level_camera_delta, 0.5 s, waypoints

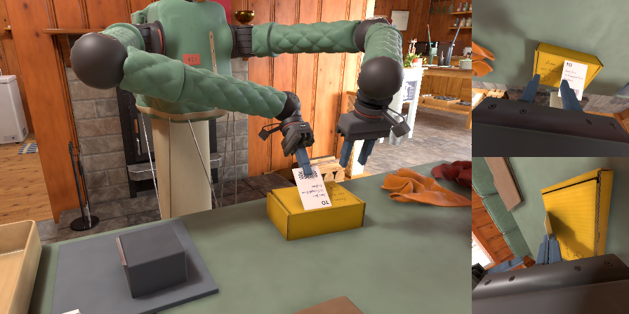R 182 324 799, 20 71 -68, -20 71 68, 0. L 279 273 741, -7 96 27, -96 0 -27, 41. Base. Camera 470, 0 33 94, 100 1 0

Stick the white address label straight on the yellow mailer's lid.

R494529519500499501501 L453537498499500500500 B500500500
